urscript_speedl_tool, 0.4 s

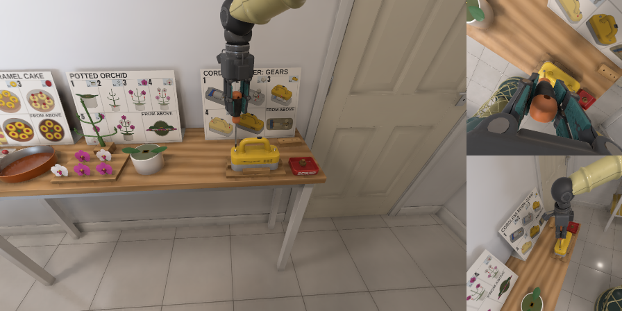R 9 261 589, -1 100 0, 93 1 36, 30. Camera 515, 0 61 79, 100 0 0

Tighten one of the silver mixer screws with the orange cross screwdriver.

speedl(in_tool([0.001, 0.003, -0.001, 0.00, 0.01, -2.24]), a=5)
rq_move(206)
